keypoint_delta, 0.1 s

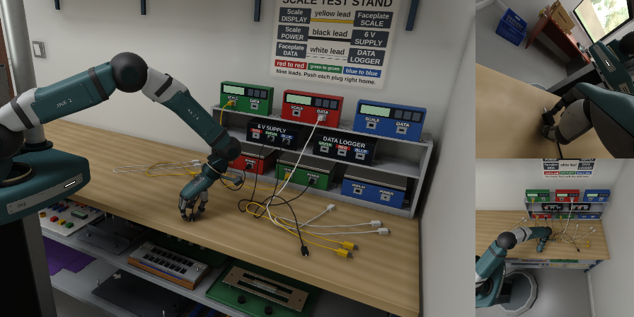R -111 569 934, -8 99 12, -86 0 -51, 15, tips 15 26 124, 15 69 126, 6 44 74. Base. Camera 584, 2 37 93, 100 -5 0

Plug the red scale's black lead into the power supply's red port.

R500501500497501498505501502t500503501i500494500m500500500 B500500500
